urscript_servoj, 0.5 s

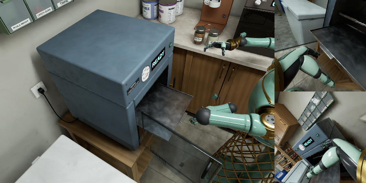R joints 109 93 72 118 -6 -26 3, 389 -178 1124, 4 100 -3, 100 -4 2, 81, tips 13 -10 103, 18 89 104, 3 90 105. L joints 87 18 57 135 34 102 41, 353 70 864, 61 -46 -65, -29 -89 36, 81, tips 13 10 103, 18 -89 104, 3 -89 105. Torso joints 678. Camera 253 755 1760, 40 -55 -73, -84 -53 -7
servoj([1.8993, 1.6308, 1.2646, 2.0587, -0.0968, -0.4581, 0.0587]) # right
rq_move(0) # right
set_thumb([0.013, -0.010, 0.103]) # right
set_index([0.018, 0.089, 0.104]) # right
set_middle([0.003, 0.090, 0.105]) # right
servoj([1.5131, 0.3222, 0.9956, 2.3548, 0.5890, 1.7781, 0.7101]) # left
rq_move(0) # left
set_thumb([0.013, 0.010, 0.103]) # left
set_index([0.018, -0.089, 0.104]) # left
set_middle([0.003, -0.089, 0.105]) # left
set_torso([0.678])

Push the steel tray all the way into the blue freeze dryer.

servoj([1.8990, 1.6301, 1.2642, 2.0578, -0.0956, -0.4583, 0.0584]) # right
servoj([1.4922, 0.3102, 0.9858, 2.3483, 0.5771, 1.7798, 0.7248]) # left
